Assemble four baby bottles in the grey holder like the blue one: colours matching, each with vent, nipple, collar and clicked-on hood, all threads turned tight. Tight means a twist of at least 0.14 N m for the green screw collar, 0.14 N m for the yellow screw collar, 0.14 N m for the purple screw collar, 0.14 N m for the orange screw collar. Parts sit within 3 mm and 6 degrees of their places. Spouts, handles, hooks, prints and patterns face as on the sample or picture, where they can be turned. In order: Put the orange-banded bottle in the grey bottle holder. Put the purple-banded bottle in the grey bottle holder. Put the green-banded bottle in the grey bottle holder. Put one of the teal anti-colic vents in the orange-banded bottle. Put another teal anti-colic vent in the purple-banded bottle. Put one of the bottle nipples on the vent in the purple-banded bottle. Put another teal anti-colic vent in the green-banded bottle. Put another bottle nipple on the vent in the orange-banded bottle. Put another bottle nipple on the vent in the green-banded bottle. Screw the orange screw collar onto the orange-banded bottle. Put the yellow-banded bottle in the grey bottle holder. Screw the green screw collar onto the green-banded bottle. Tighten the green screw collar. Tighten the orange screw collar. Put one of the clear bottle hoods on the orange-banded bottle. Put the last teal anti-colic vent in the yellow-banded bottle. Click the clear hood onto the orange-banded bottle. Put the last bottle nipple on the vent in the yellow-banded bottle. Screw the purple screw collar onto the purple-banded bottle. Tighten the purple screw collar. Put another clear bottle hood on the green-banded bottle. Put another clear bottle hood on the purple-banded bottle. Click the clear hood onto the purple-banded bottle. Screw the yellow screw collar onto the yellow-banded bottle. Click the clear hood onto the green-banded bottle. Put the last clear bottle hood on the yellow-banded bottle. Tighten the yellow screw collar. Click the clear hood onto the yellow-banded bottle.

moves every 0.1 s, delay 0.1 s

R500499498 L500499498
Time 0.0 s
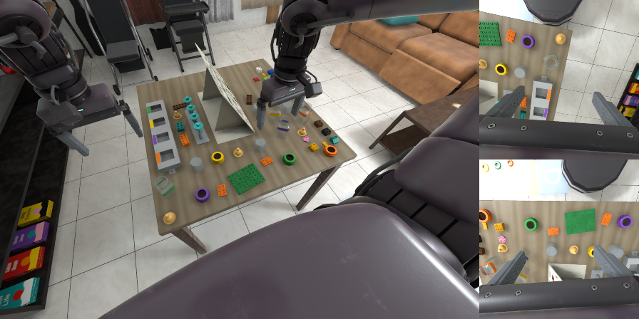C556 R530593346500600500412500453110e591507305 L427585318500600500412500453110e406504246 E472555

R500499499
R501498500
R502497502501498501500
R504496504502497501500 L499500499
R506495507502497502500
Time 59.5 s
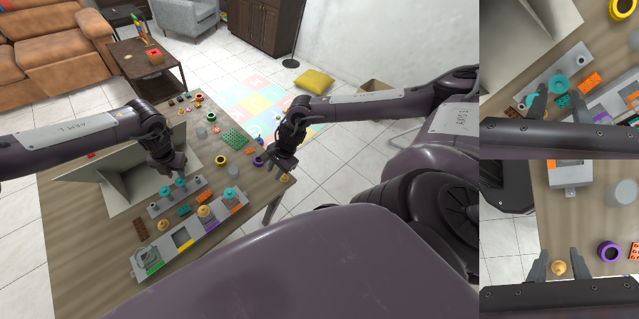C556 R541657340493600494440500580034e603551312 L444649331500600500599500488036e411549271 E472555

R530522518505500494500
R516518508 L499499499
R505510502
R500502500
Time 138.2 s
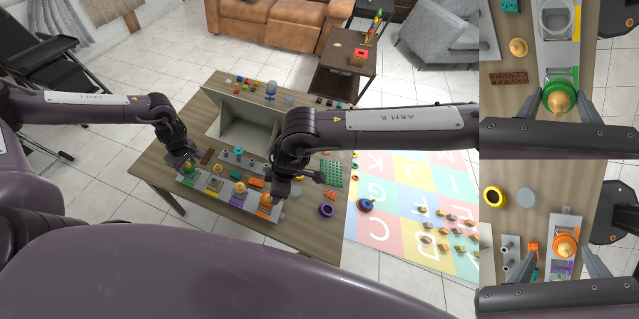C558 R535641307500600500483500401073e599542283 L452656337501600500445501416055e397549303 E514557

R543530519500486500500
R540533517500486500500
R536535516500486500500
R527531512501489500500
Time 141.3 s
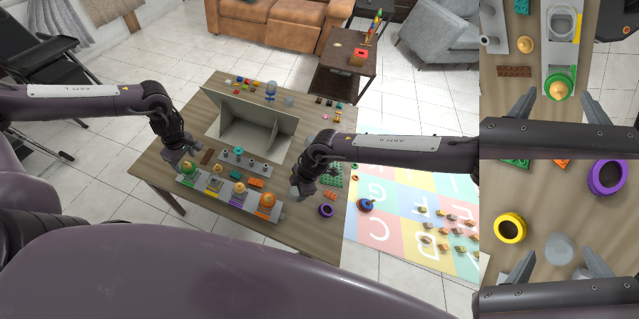C558 R558673319500600500512500401076e603558280 L452641337501600500463501407061e395544301 E514557

R501510500 L545487521500477501500
L554501524499475501500
L558507526500473500500
L558509526500473500500e560505530
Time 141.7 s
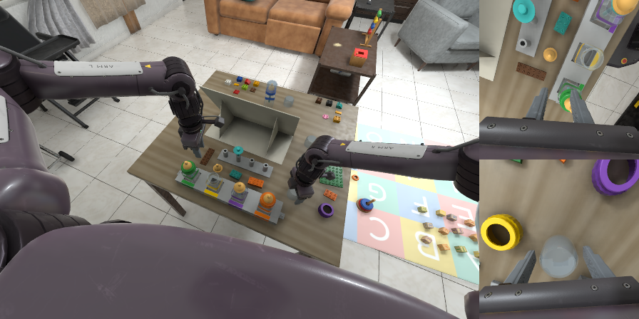C558 R558677319500600500512500401076e602560280 L472638347500600499500499400036e414544315 E514557

L556511525500474500500e562500524
L553515524501475500500e561507518
L542518519501480499500e551515510
L525519510501489499500
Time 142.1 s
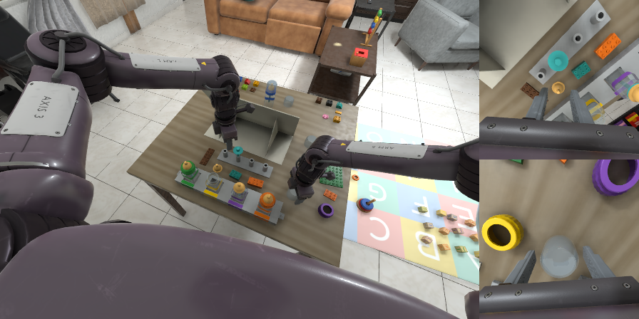C558 R558677318500600500512500401076e602561280 L496645358500600499537499407036e439548323 E514557

R499500499500500500474 L510514505501496500500
L501506501501499500500
hold
hold
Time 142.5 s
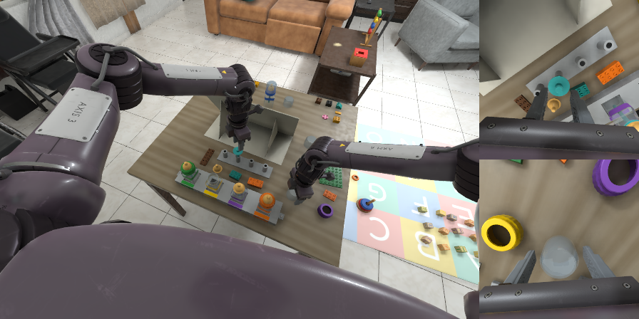C558 R558678318500600500512500401076e602561280 L501650360500600500544500410036e443551324 E514557

R500499499
hold
hold
hold
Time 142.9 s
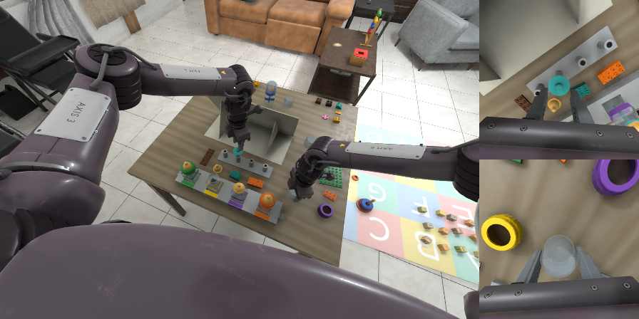C558 R558678318500600500512500401053e602561280 L501650360500600500543500410036e443551324 E514557

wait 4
L499499499
hold
hold
hold
R500492499 L499504499
R499482498 L499508498
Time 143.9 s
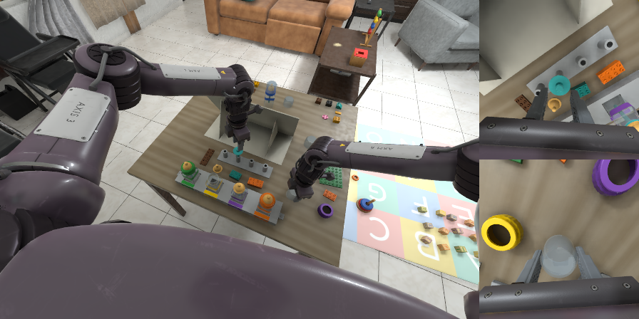C558 R558677318500600500512500401053e602560280 L500650360500600500543500410036e443551324 E514557

R498469494 L499512498
R497459487 L500515498
R494455478 L500513498
R492457469 L500509499
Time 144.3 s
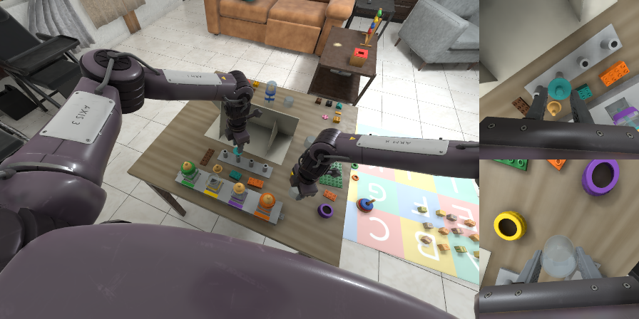C558 R557663315500600501512501401053e608552276 L500656360500600500543500410036e444554323 E514557

R491461466 L499504499
R491466467e508482490
R493475475 L499499499
R495484484
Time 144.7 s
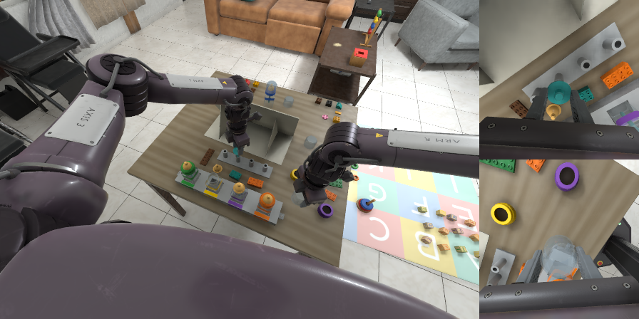C558 R553645301500600501512501401053e613543271 L500657360500600500543500410036e444554324 E514557

R498492492
hold
hold
L500499499500500500477
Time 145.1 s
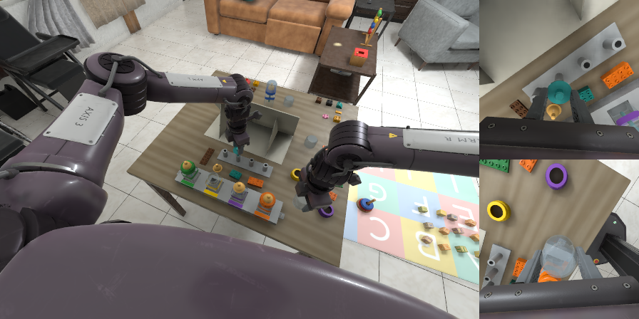C558 R553642299500600500512500401053e613542270 L500657360500600500543500410036e444554324 E514557

R499500499
hold
hold
hold
hold
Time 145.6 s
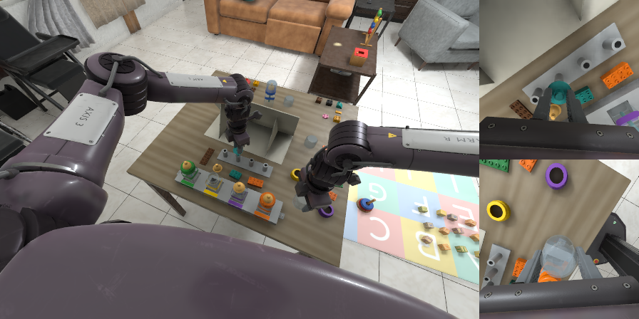C558 R553643299500600500512500401053e613542270 L500657360500600500543500410015e444554324 E514557

hold
L499500499500500500497
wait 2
L499490499
L499477498
L499462497
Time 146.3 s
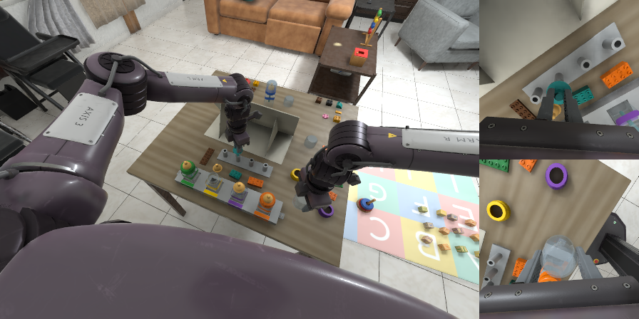C558 R553643298500600500512500401053e613542270 L500654360500600500543500410015e443552324 E514557

L496452493e489471498
L486452480e479465495
L475460465e467464490
L467470455e459470485
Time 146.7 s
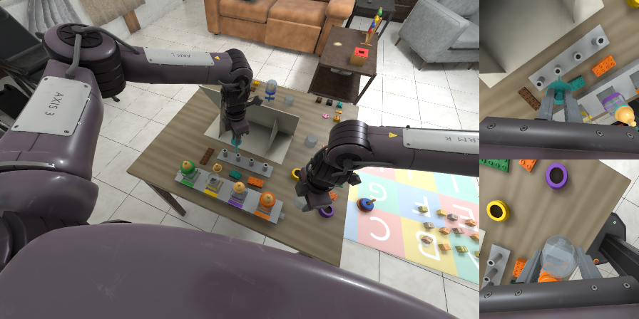C558 R553643298500600500512500401053e613542270 L496635354500600500543500410015e431538321 E514557

L464478450e456483482
L464483450e458488480
L467488453e464488479
L477500465e477495486
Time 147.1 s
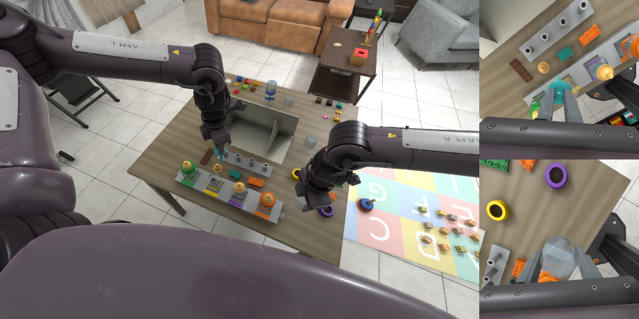C558 R553643299500600500512500401053e614542271 L481625334500600501543500410015e413530312 E514557

L488509480
L495508492
hold
hold
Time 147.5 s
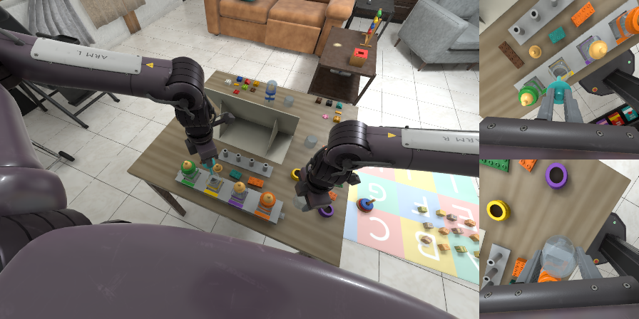C558 R553643299500600500512500401053e613542271 L476628326500600500543500410015e409531310 E514557

hold
L501507497
L502516497
L501528498
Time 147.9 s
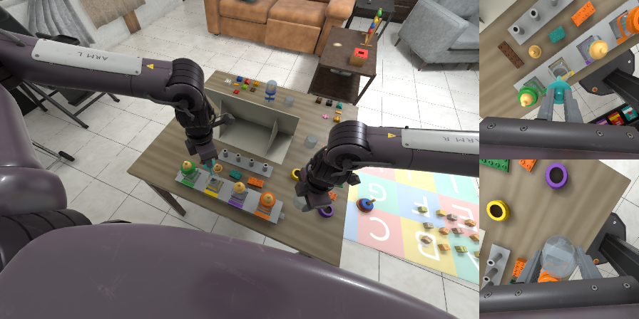C558 R553643299500600500512500401053e613542271 L476630326500600500543500410015e410533312 E514557

L501536499
L500539499
L500536499
L500525499e505519505
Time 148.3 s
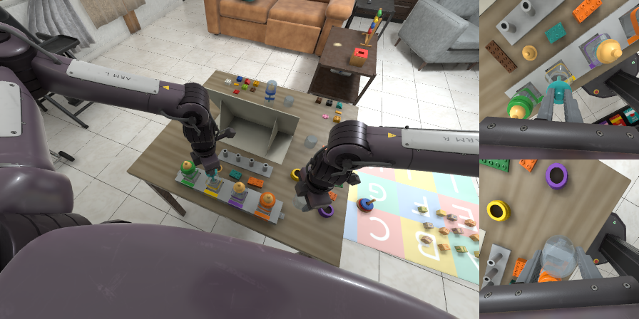C558 R553643299500600500512500401053e613542271 L477646326500600499543500410015e414541315 E514557

L500515499501500500517e500516502
L499506499e501509501
Le502501501
hold
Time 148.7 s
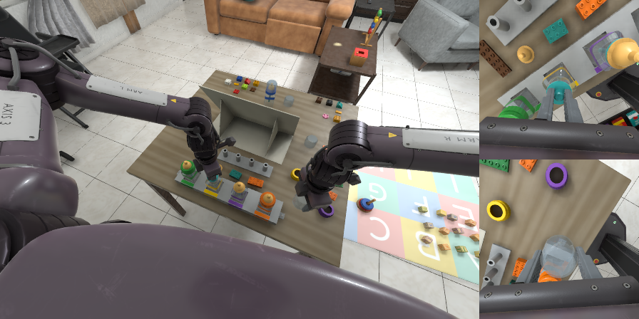C558 R553643299500600500512500401053e613542271 L477652326500600500543500410022e414545315 E514557

hold
L501499499
hold
hold
hold
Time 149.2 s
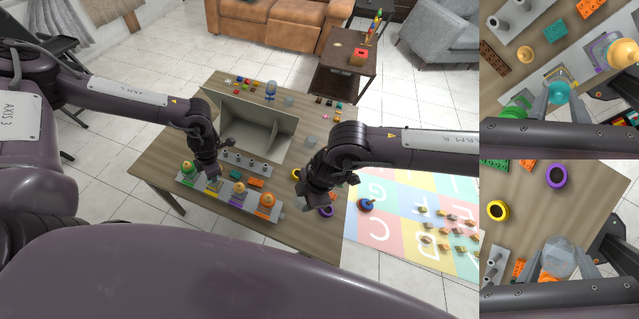C558 R553643299500600500512500401053e613542271 L477652326500600500543500410032e414545315 E514557

R497491500 L500492499500496500500
R492482501 L500483500500492500503
R476477503 L500474503500487500500
R459476506e466479527 L499472508500483500500
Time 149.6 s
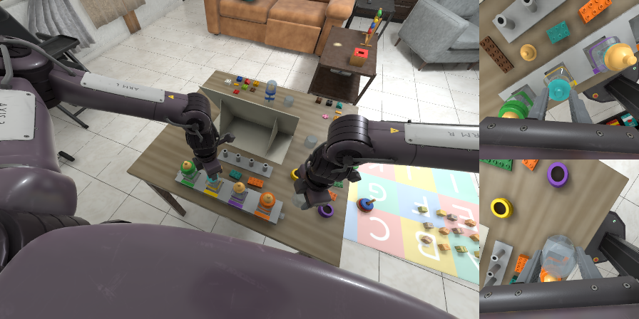C558 R548637300500600500512500401053e610540273 L477645327500600500554500416032e412542314 E514557

R449484509e455481533 L499488520500480500500
R450495510e456494530 L499510531500479500500
R465506506e468506521 L500527535499477500500
R483512503e484507511 L501535535500474500500
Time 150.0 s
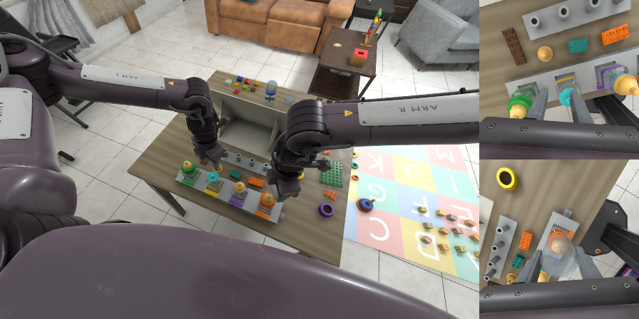C558 R529634304501600500512500401053e594535285 L477648339500600499578499437035e416544316 E514557

R496509500e495505504 L502539530501474500500
L501538524501477500500
L500530514501486500500
L500520506501495500500
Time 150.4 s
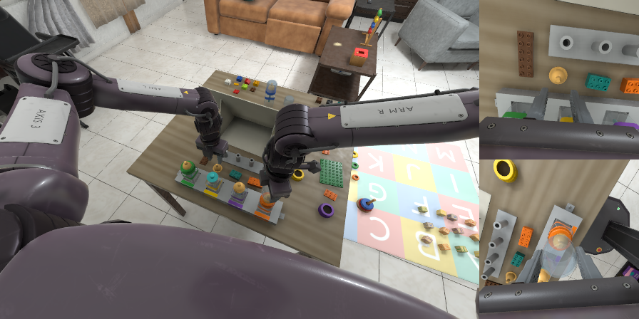C558 R527636304500600500512500401053e591536286 L477663350500600499594500466035e422554319 E514557

L500510502
hold
hold
L500498499500500500500
hold
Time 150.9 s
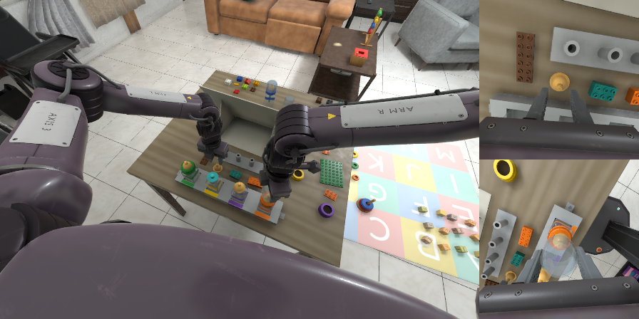C558 R527636304500600500512500401053e592536286 L477666350500600500594500466035e423555319 E514557

L501499499
hold
R500502498500500500496
R501507497500500500509
R501514498
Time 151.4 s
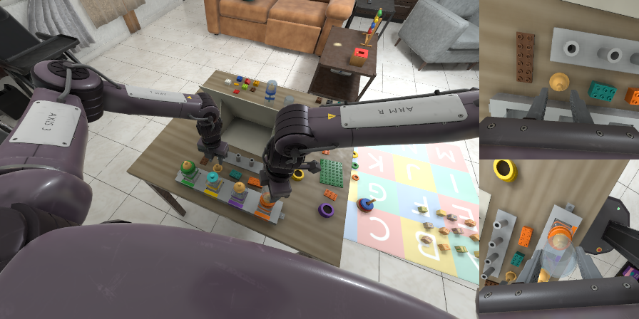C558 R527637304500600500512500401053e592537287 L477666350500600500594500466035e423555319 E514557

R501521499
R500521499
R500515499
R501510499
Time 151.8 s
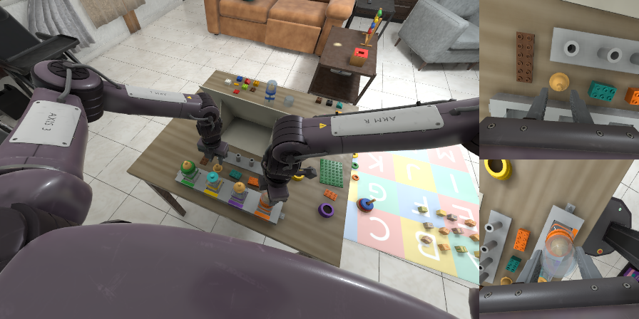C558 R527645303500600500512500401053e590542288 L477666350500600500594500466035e423555319 E514557

R501507498
R501506498
R501506498500500500509
R501506499
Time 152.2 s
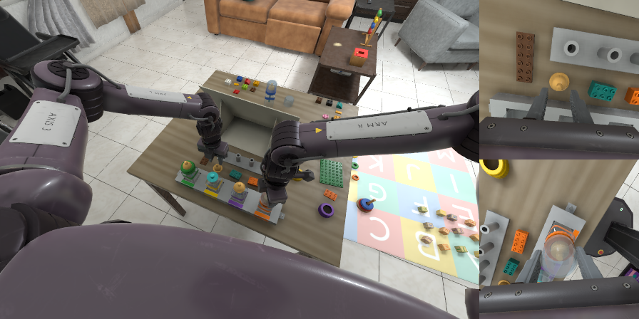C558 R527648304500600500512500401054e590544289 L477666351500600500594500466035e423555320 E514557

hold
R500499499
hold
R500499499500500500509
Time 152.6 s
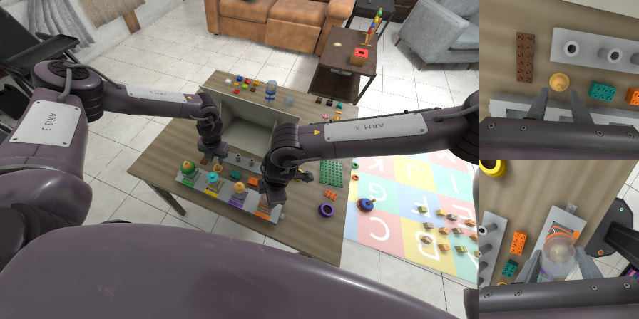C558 R527649303500600500512500401054e590545288 L477666350500600500594500466035e423555319 E514557

hold
R501500499500500500531 L500499499
hold
hold
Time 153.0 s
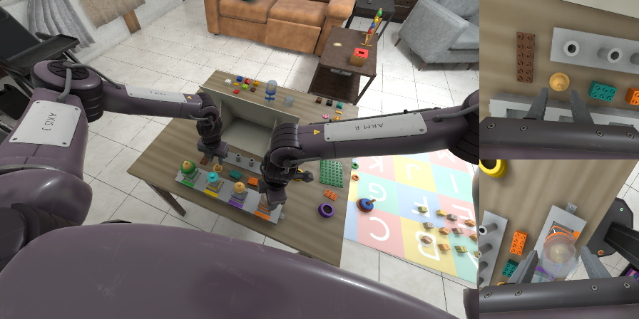C558 R527649303500600500512500401083e590545288 L477666350500600500594500466035e423555319 E514557

hold
R500502498 L501501499
R500508498 L501505499
R500516499 L501510498
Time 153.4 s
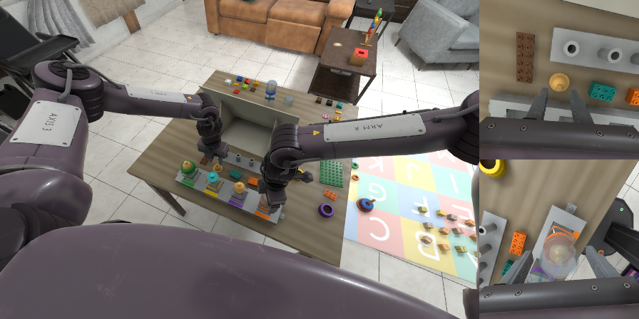C558 R527651303500600500512500401086e590546289 L477667351500600500594500466035e424556320 E514557

R501525499 L501514498
R501527499 L500515499
R500523499e495513502 L500511500
R501517499e495508502 L501506498
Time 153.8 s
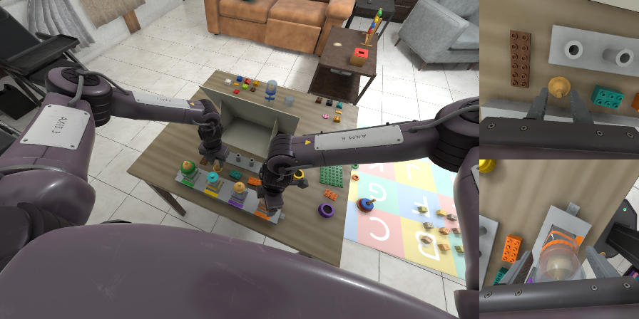C558 R527663303500600499512499401086e587553290 L477674350500600500594500466035e426560320 E514557

R500512498
R501510498 L500500498
R501513498
R501514498
